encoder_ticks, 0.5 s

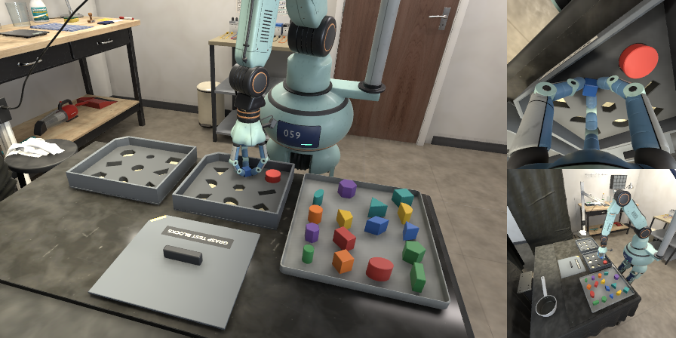R joints 15 29 133 14 10 -57, 315 -95 799, 0 0 -100, 88 47 1, 21, tips 0 -19 146, 16 9 146, -15 9 145. Torso joints 265. Base. Camera 1091 143 1280, -83 -23 -51, -29 96 3
2223,2382,3556,2208,2163,1396,21,0,-19,146,16,9,146,-15,9,145,265,0,0,2048

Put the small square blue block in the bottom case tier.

2225,2354,3561,2184,2185,1419,30,0,-24,146,20,12,146,-19,11,146,265,0,0,2048
